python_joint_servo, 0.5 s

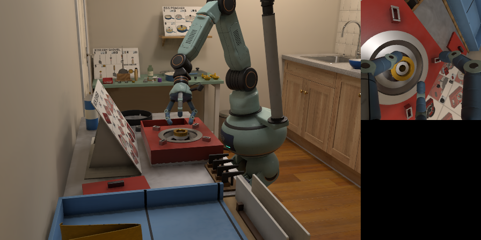R joints -22 6 126 74 28 -54, 380 292 142, 23 63 -74, 94 4 33, 73, tips 0 -44 147, 38 22 147, -39 23 147. Torso joints 180. Base. Camera 806 1535 535, -31 -91 -29, -95 32 0
arm.servo_j([-0.379, 0.100, 2.196, 1.299, 0.491, -0.944])
arm.gripper.move(0.073)
arm.move_thumb(0.000, -0.044, 0.147)
arm.move_index(0.038, 0.022, 0.147)
arm.move_middle(-0.039, 0.023, 0.147)
torso.move(0.180)
base.move(0.000, 0.000, 0.000)

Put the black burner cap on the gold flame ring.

arm.servo_j([-0.381, 0.101, 2.195, 1.298, 0.488, -0.942])
base.move(-0.025, 0.035, -0.002)
